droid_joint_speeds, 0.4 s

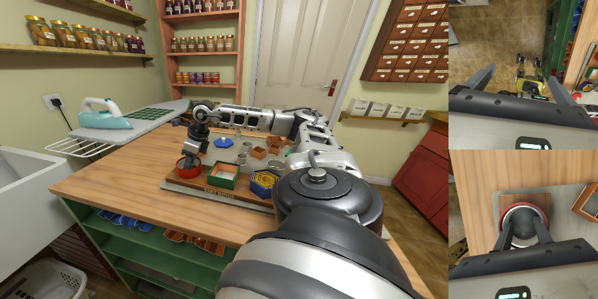R joints 72 86 -67 109 -89 75 -1, 429 -398 67, 32 14 -94, 40 -92 0, 43. L joints 167 11 -147 58 -18 115 -156, 366 169 456, 0 0 -100, 0 -100 0, 110. Torso joints 462. Base. Head -59 30. Camera 86 -78 385, 44 -75 -49, -86 -51 0

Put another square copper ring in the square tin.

[0.11, -0.02, 0.11, -0.03, 0.07, 0.21, 0.00, 0.61, 0.00, 0.00, 0.00, 0.00, 0.00, 0.00, 0.00, 0.00, 0.000, 0.000, 0.000, 0.000, 0.00, 0.00]
